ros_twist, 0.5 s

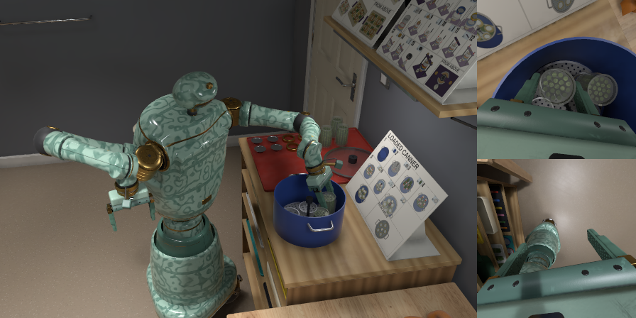R 230 -419 195, 0 0 -100, -48 -88 0, 110. L 627 143 103, 43 4 -90, 7 -100 -1, 61. Base. Camera 1132 -1045 1100, -51 66 -54, 80 60 -1

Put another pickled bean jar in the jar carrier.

right_twist: {linear: {x: 0.000, y: 0.000, z: 0.000}, angular: {x: 0.00, y: 0.00, z: 0.00}}
right_gripper: {position: 0.110}
left_twist: {linear: {x: 0.000, y: 0.000, z: -0.024}, angular: {x: 0.00, y: 0.00, z: 0.00}}
left_gripper: {position: 0.051}
cmd_vel: {linear: {x: 0.000, y: 0.000}, angular: {z: 0.000}}
